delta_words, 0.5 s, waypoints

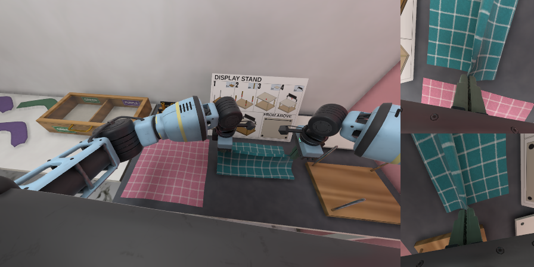R 367 486 296, 8 100 6, 14 -7 99, 2. L 95 489 330, 7 100 6, -12 7 -99, 2. Base. Head 8 50. Camera 1388, 0 77 64, 100 0 0

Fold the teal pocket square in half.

R right 9 down 70 away 80 tipaway 4 tipleft 3 close 2 L right 8 down 68 away 82 tipaway 3 tipright 2 close 2 B500500500 E500500
